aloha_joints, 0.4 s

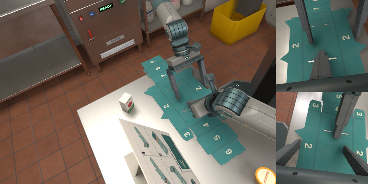R joints 77 40 -86 114 -94 61 -18, 544 -48 26, 3 50 -87, 100 -1 3, 128. L joints 70 34 -79 103 90 -59 -29, 587 5 18, 0 -60 -80, -100 1 -1, 0. Torso joints 642. Camera 895 316 692, -18 -58 -80, -88 46 -14
[1.227, 0.601, -1.382, 1.792, 1.577, -1.037, -0.500, 0.00, 1.336, 0.699, -1.503, 1.991, -1.642, 1.061, -0.314, 1.00, 0.642]

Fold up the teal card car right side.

[1.218, 0.592, -1.395, 1.780, 1.566, -1.038, -0.500, 0.00, 1.360, 0.692, -1.485, 1.971, -1.619, 1.076, -0.322, 1.00, 0.641]
